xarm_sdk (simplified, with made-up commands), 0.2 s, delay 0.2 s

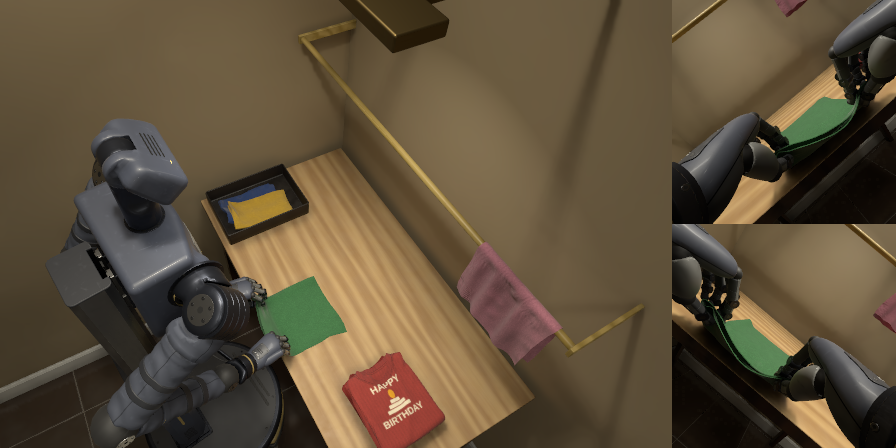R 229 -171 844, 51 5 -86, 85 8 51, 0, tips 15 37 126, 21 51 126, 4 51 127, -13 47 122, -27 48 110. L 254 -23 846, 47 -22 -85, -78 35 -52, 1, tips 16 -40 123, 21 -55 125, 4 -58 125, -13 -52 122, -28 -54 109. Base. Camera -45 -696 2248, 39 44 -81, 79 -61 4
right.set_servo_cartesian([228.6, -170.6, 843.8, 149.1, -0.3, 95.6])
right.set_gripper_position(0)
right.move_thumb(15.0, 36.9, 126.0)
right.move_index(21.0, 51.2, 125.8)
right.move_middle(4.2, 51.0, 126.9)
right.move_ring(-12.6, 46.8, 122.0)
right.move_little(-27.2, 48.4, 109.6)
left.set_servo_cartesian([254.0, -22.7, 846.2, -148.7, -0.5, -114.2])
left.set_gripper_position(10)
left.move_thumb(15.7, -40.4, 122.8)
left.move_index(21.0, -55.4, 124.8)
left.move_middle(4.1, -57.8, 124.9)
left.move_ring(-12.9, -52.2, 121.7)
left.move_little(-27.8, -54.2, 109.4)
base.move(0.0, 0.0, 0.0)

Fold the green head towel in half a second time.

right.set_servo_cartesian([234.9, -172.3, 850.6, 150.6, -0.1, 96.1])
right.move_thumb(17.2, 60.9, 117.2)
right.move_index(19.4, 39.1, 121.2)
right.move_middle(4.7, 43.2, 123.0)
right.move_ring(-12.6, 46.7, 122.0)
right.move_little(-27.1, 48.4, 109.6)
left.set_servo_cartesian([260.7, -22.7, 852.7, -150.7, -0.3, -114.2])
left.set_gripper_position(3)
left.move_thumb(15.7, -43.3, 121.8)
left.move_index(20.8, -52.4, 123.9)
left.move_middle(4.1, -57.2, 124.7)
left.move_ring(-12.9, -52.6, 121.7)
left.move_little(-27.8, -54.1, 109.4)
base.move(0.1, 0.0, 0.0)
